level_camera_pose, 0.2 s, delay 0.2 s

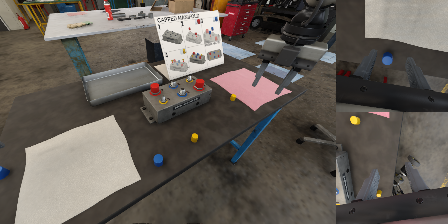R 291 214 323, 0 100 0, 77 0 -64, 50. L -427 299 149, 1 100 0, 50 0 -87, 56. Base. Head 0 45. Camera 382, 0 71 71, 100 0 0
R573553331500600500577500436050 L393575287501600500550500413056 B500500500 E500500

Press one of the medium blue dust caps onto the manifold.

L385576284500600500550500413056
